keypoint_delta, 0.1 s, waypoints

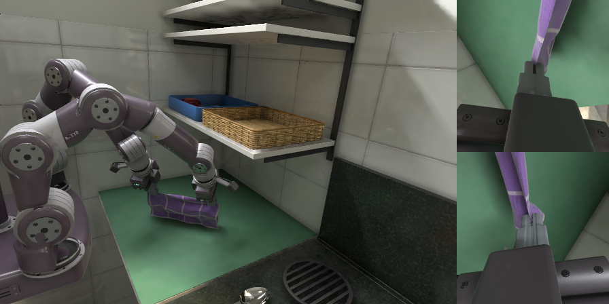R -28 454 804, 14 86 49, 21 -51 84, 2. L -236 454 858, 12 86 50, -22 52 -83, 2. Base. Camera 1415, 2 33 95, 100 -6 0

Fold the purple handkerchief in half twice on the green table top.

R497526486491516461494519472 L496524488489516459492520470 B500500500
